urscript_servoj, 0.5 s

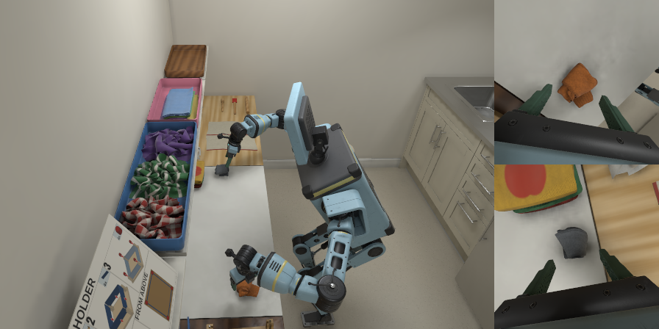R joints 106 71 -70 109 76 -81 38, 534 -398 89, 30 0 -95, -1 -100 -1, 83. L joints 104 74 -68 108 96 -88 -25, 468 383 78, 0 -21 -98, -85 -52 11, 89. Torso joints 315. Base. Camera 516 1232 1348, -5 -78 -62, -100 4 2
servoj([1.8538, 1.2458, -1.2217, 1.9092, 1.3250, -1.4211, 0.6640]) # right
rq_move(63) # right
servoj([1.8101, 1.2963, -1.1935, 1.8833, 1.6730, -1.5329, -0.4440]) # left
rq_move(49) # left
set_torso([0.315])
set_base([0.000, 0.000, 0.0000])

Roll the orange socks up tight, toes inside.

servoj([1.8405, 1.2406, -1.2261, 1.8935, 1.3149, -1.4031, 0.6559]) # right
rq_move(69) # right
servoj([1.8419, 1.3277, -1.2526, 1.8496, 1.7548, -1.4680, -0.8893]) # left
rq_move(56) # left
set_torso([0.314])
set_base([0.000, 0.000, 0.0001])
